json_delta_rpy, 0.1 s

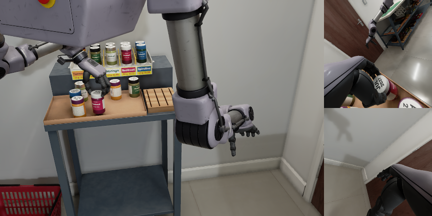R 513 -245 741, 18 -21 -96, 98 -6 20, 96, tips 15 -12 123, 26 105 124, 5 106 125, -16 106 122, -40 102 103. L 363 314 889, 0 0 -100, -27 96 0, 41, tips 14 -19 124, 23 -76 125, 5 -75 125, -11 -40 63, -27 -38 57. Base. Camera -425 -476 1365, 76 46 -45, 51 -86 -2

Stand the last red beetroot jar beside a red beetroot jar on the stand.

{"left": {"position": {"x": 3.2, "y": 0.7, "z": 13.5}, "rotation": {"roll": 0.1, "pitch": 0.0, "yaw": 0.4}, "grip": 0.28, "thumb": {"thumb_x": -0.2, "thumb_y": 2.6, "thumb_z": 1.0}, "index": {"index_x": 0.0, "index_y": -1.4, "index_z": 0.8}, "middle": {"middle_x": 0.0, "middle_y": -1.3, "middle_z": 0.9}}}
